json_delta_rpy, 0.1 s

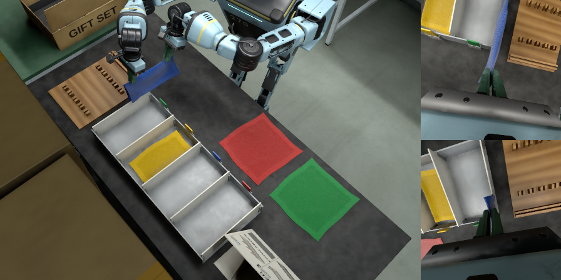R 644 -206 207, 20 -4 -98, -22 -98 -1, 6. L 474 -167 207, 40 -8 -91, -21 -98 0, 7. Base. Camera 1266 646 1479, -40 -30 -87, -59 80 0

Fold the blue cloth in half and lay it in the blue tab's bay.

{"right": {"grip": 0.07}, "left": {"grip": 0.07}, "base": {"forward": 14.0, "left": 16.3, "turn_left": 0.0}}
